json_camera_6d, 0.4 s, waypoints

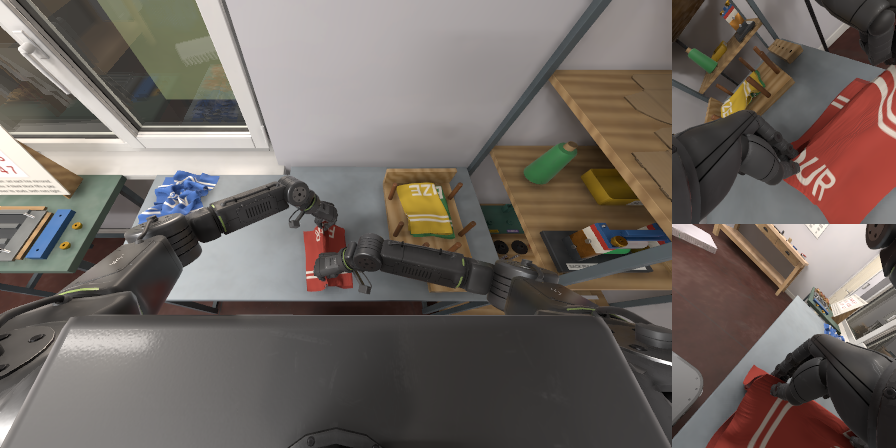R -32 156 667, -9 47 88, -100 -4 -8, 1, tips 12 28 105, 21 41 105, 7 43 105, -8 35 48, -18 35 43. L -33 8 747, -9 46 88, -100 -4 -8, 0, tips 14 -25 105, 21 -37 104, 6 -38 106, -8 -35 48, -18 -34 43. Base. Head 0 62. Camera 760, 0 -47 -88
{"right": {"position": [-0.032, 0.156, 0.667], "rotation": [0.000, 0.882, -0.471, -0.996, -0.040, -0.076], "gripper": 0.001, "thumb": [0.012, 0.028, 0.105], "index": [0.021, 0.041, 0.105], "middle": [0.007, 0.043, 0.105], "ring": [-0.008, 0.035, 0.048], "little": [-0.018, 0.035, 0.043]}, "left": {"position": [-0.033, 0.008, 0.747], "rotation": [-0.002, 0.887, -0.463, -0.996, -0.042, -0.075], "gripper": 0.000, "thumb": [0.014, -0.025, 0.105], "index": [0.021, -0.037, 0.104], "middle": [0.006, -0.038, 0.106], "ring": [-0.008, -0.035, 0.048], "little": [-0.018, -0.034, 0.043]}, "base": [0.000, 0.000, 0.000], "head": [0.001, 1.081]}

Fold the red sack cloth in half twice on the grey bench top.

{"right": {"position": [-0.118, 0.137, 0.628], "rotation": [0.002, 0.881, -0.473, -0.963, -0.125, -0.237], "gripper": 0.000, "thumb": [0.014, 0.049, 0.097], "index": [0.017, 0.033, 0.101], "middle": [0.005, 0.033, 0.100], "ring": [-0.008, 0.036, 0.047], "little": [-0.018, 0.035, 0.043]}, "left": {"position": [-0.119, -0.010, 0.708], "rotation": [-0.004, 0.884, -0.467, -0.965, -0.126, -0.231], "gripper": 0.000, "thumb": [0.014, -0.045, 0.097], "index": [0.017, -0.031, 0.101], "middle": [0.004, -0.029, 0.100], "ring": [-0.009, -0.035, 0.047], "little": [-0.018, -0.034, 0.044]}, "base": [0.000, 0.000, 0.000], "head": [0.001, 1.081]}
